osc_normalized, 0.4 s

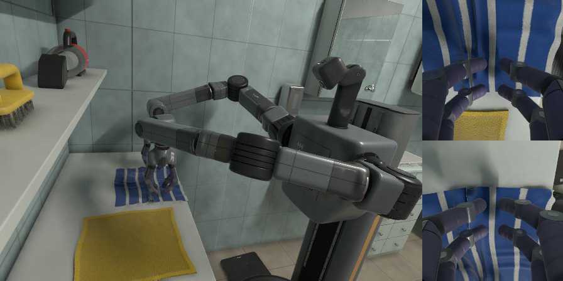R 566 -484 901, 0 -1 -100, -100 4 0, 15, tips 22 -17 176, 22 17 176, -22 17 176, -22 -17 176. L 565 -277 899, 0 0 -100, -100 0 0, 16, tips 22 17 176, 22 -18 176, -22 -18 176, -22 18 176. Camera 690 588 1445, -32 -88 -35, -95 30 11

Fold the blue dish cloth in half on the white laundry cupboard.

[-0.115, 0.000, -0.011, 0.001, -0.001, 0.027, 0.59, 0.000, -0.049, 0.000, 0.000, 0.049, 0.000, 0.000, 0.049, 0.000, 0.000, -0.049, 0.000, -0.110, 0.002, -0.004, 0.000, 0.000, -0.001, 0.58, 0.000, 0.049, 0.000, 0.000, -0.049, 0.000, 0.000, -0.049, 0.002, 0.000, 0.049, 0.000]
